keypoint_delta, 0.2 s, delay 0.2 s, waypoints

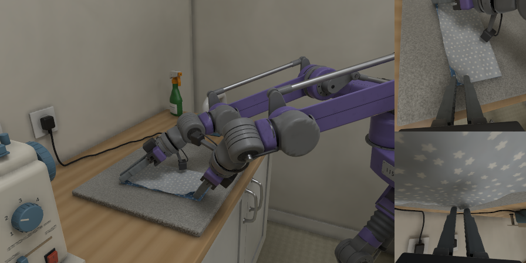R -219 418 720, -82 55 -15, 13 -8 -99, 14. L -1 416 632, -36 80 48, 52 -25 82, 14. Camera 457, -1 37 93, 100 2 0

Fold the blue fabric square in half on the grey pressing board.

R494500490499500500499500500 L499501489500500500500500500
